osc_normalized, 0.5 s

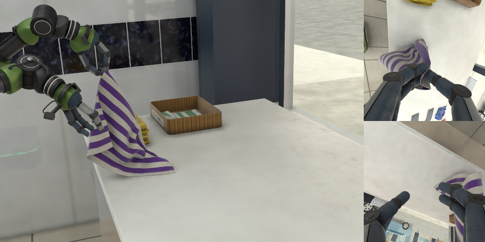R 458 -154 236, 53 -1 -85, -44 85 -28, 49, tips 0 -34 146, 12 32 147, -12 32 147. L 531 43 360, 43 -1 -90, 90 2 43, 0, tips 0 7 145, 12 -3 146, -12 -5 147. Base. Camera 326 -1430 644, 28 91 -30, 95 -31 -5

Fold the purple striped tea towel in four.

[-0.123, 0.225, -0.350, 0.097, -0.135, -0.147, 0.21, 0.000, 0.000, 0.000, 0.000, 0.000, 0.000, 0.000, 0.000, 0.000, 0.170, -0.058, 0.253, -0.021, -0.007, 0.038, 1.00, 0.000, 0.000, 0.000, 0.000, 0.000, 0.000, 0.000, 0.000, 0.000, 0.000, 0.000, 0.000]
